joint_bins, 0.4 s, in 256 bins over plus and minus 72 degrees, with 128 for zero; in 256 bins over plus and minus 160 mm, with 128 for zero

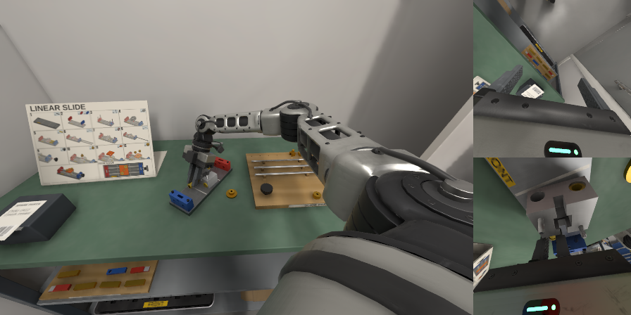R joints 85 46 -99 71 -59 72 96, 513 -222 40, -10 48 -87, -98 -19 0, 15. L joints -35 134 52 96 125 -93 38, 420 262 301, 0 0 -100, 0 100 0, 110. Torso joints 436. Base. Head -43 36. Camera 104 -60 444, 59 -55 -59, -68 -73 0

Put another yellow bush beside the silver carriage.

128 128 128 128 128 128 128 62 128 128 128 128 128 128 128 255 128 128 128 128 128 128
